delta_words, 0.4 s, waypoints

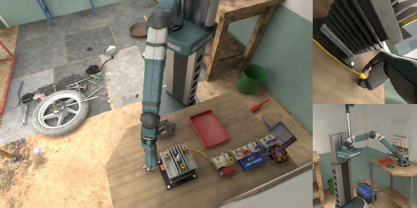R -76 796 226, -27 96 -5, 17 0 -99, 13, tips 15 27 124, 15 65 125, 6 44 74. Base. Camera 1631, -4 82 57, 100 5 0

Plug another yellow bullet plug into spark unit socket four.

R down 2 away 1 tipaway 0 close 13t502522493i503479493m500500496 B500500500
